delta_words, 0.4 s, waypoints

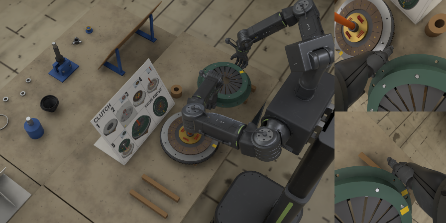R 307 1640 1280, -37 77 -52, 44 64 63, 0, tips 54 80 67, 20 70 89, 4 70 93, -11 70 91, -27 58 77. L 189 1644 1113, 36 77 53, 45 -64 62, 0, tips 54 -80 67, 20 -71 89, 4 -71 93, -11 -71 91, -26 -58 76. Base. Camera 1752, -2 85 53, 100 2 0

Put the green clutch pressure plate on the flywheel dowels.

R left 22 up 47 near 94 cw 18t500501499i499490496m499500500r501488494l500501500 L left 70 up 50 near 50 tipnear 1 cw 18t500500500i499510496m500500500r500511494l499500501 B500500500
